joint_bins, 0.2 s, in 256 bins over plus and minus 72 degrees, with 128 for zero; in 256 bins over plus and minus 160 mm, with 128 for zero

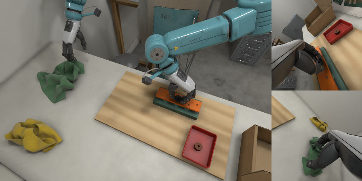R joints 98 91 -83 137 62 -75 60, 419 -373 129, -1 -2 -100, 98 -20 -1, 60, tips 15 9 125, 21 84 125, 4 84 126. L joints 110 2 -110 76 90 -107 155, 516 79 82, 0 0 -100, -10 -100 0, 22, tips 15 -27 125, 25 -63 126, 6 -64 125. Torso joints 265. Base. Camera 852 29 592, -53 -19 -83, -27 96 -5

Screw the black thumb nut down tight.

128 128 128 128 128 128 128 162 128 128 128 128 128 128 128 128 128 130 132 127 139 121 133 118 19 128 133 128 128 128 128 128 126 128 128 128 128 128
